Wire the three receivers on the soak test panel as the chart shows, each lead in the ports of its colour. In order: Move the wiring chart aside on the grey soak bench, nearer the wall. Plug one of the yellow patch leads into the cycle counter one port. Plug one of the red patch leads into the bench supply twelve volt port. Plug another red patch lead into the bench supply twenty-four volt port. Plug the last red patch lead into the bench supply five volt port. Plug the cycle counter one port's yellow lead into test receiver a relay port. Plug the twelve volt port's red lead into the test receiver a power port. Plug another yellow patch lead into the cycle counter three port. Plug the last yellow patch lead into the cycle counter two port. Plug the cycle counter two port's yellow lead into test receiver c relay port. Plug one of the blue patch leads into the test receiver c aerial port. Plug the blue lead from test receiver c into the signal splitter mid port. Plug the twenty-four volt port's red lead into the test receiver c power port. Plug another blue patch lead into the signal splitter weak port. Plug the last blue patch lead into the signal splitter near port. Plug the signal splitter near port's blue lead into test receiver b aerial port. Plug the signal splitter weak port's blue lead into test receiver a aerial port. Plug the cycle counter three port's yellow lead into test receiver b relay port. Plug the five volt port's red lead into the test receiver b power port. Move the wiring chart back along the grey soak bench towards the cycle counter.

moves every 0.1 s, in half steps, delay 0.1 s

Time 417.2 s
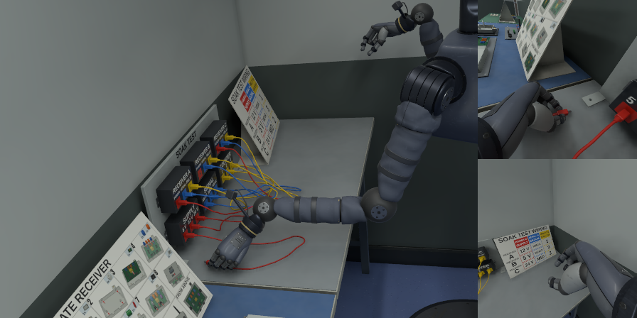C525 R596636741435575489462479590013t515527625i515567625m506544574r490540566l479539559e665679708 L446729579440574529543500590000t516465624i517444626m506456566r491460558l479460553e565694571

L531436491500498500500t502485495i502515494r499499498l500500498e523508485
L545414490500496500500t502487496i501512495m500499498r500499499l500499498
L549404499500496500500t502486496i501514495e522508481
L548406514500496500500t502484495i502517494m500499499r500498499e510504479
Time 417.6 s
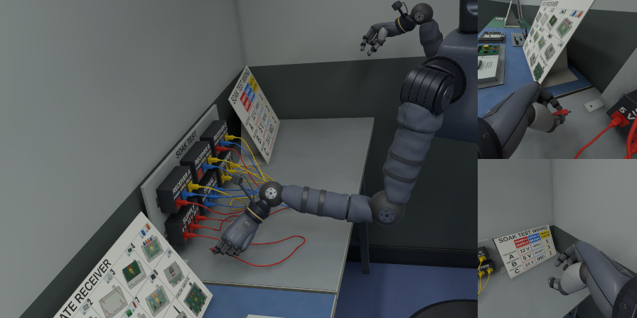C525 R596636741435575489461479590013t515527625i515567625m506544574r490540566l479539559e665679708 L453715578439574528542500591000t515465624i516443626m506456563r490459556l478458551e569696569

L546408531500494500500t503481493i503519492e502500500
L545414547500494500500t503479492i504522490e492498510
L545420562500494500500t503477491i504524489e481494515
L542424568500494500500t504475489i505526488e478492532
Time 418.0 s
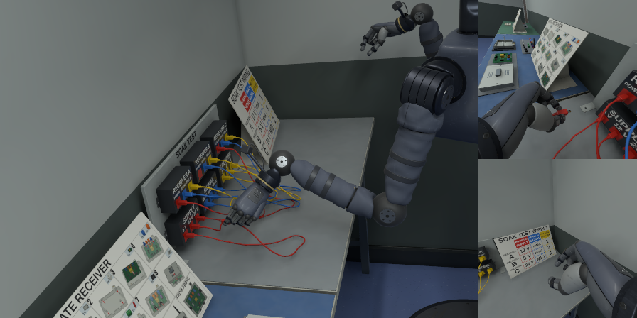C525 R596636741435575489462479590013t515527625i515567625m506544574r490540566l479539559e665679708 L463696585438574525538500593000t516465624i516444626m506455562r490457556l478458550e571696568

L541424573500494500500t504475490e469488536
L538426576e460484534
L530432579500496500500e458478550
L520440588500494500500e463474572
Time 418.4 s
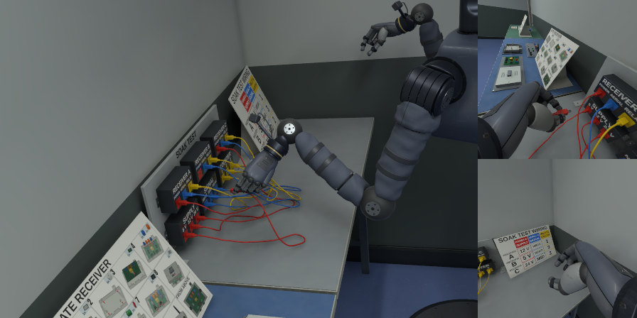C525 R596636741435575489462479590013t515527625i515567625m506544574r490540566l479539559e665679708 L472680600437574523534500594000t516464624i516444626m506455562r490457556l478458550e565694574

L504454598500494498500e464468584
L488468603500494498500t503478491i504523490e466462584
L472484603500496500500t502486495i502516494
L458502598500496500500t502488496i502513495
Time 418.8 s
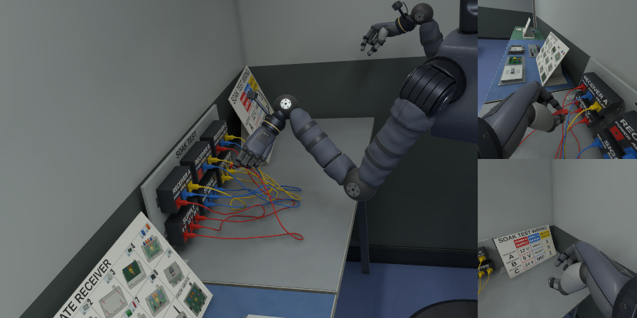C525 R596636741435575489462479590013t515527625i515567625m506544574r490540566l479539559e665679708 L471672621436575520530500595000t516464624i516443626m506455562r490457556l478458550e557687590

L448524586502496500500t503486495i503516494
L441540573502496502500t502483494i503518493
L444550550500496502500t502480493i503520492
L449552530t502478492i504523491
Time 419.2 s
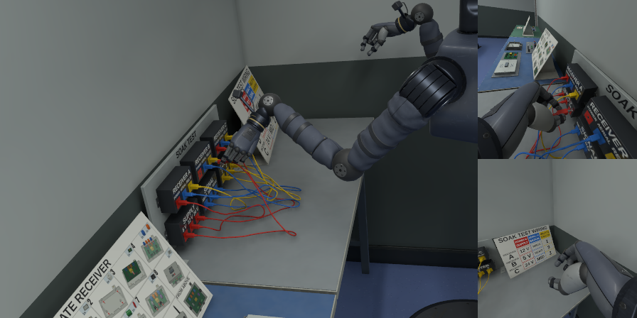C525 R596636741435575489462479590013t515527625i515567625m506544574r490540566l479539559e665679708 L460677638435574517526500596000t517465624i516443626m506455562r490457556l478458550e552678604

L460546515502500500500t503476491i505525489
L469536509t503475490i505526488
L479524507
L487516505t502479492i504523490
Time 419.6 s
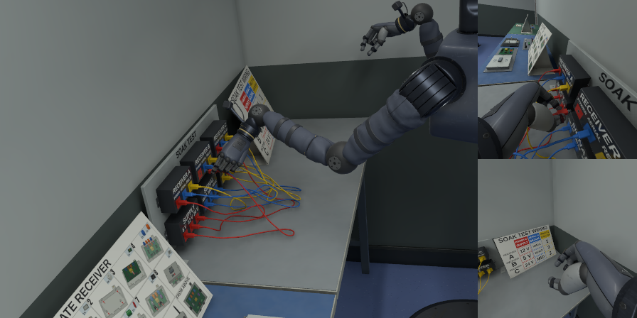C525 R596636741435575489462479590013t515527625i515567625m506544574r490540566l479539559e665679708 L452686642435574517526500597000t517464624i516444626m506455562r490457556l478458550e549673608

Lt502481493i504521491
Lt501488496i501514495
L500500498i502513495
hold
